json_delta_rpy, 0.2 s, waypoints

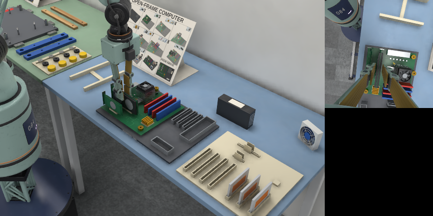R 541 -7 884, 0 0 -100, 70 72 0, 26. Base. Camera 700 -1223 1744, 0 79 -61, 100 1 1

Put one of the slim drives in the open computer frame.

{"arm": {"position": {"x": 0.0, "y": 0.0, "z": 9.0}, "rotation": {"roll": 0.1, "pitch": 0.0, "yaw": 0.0}}, "base": {"forward": 0.0, "left": 0.1, "turn_left": 0.0}}
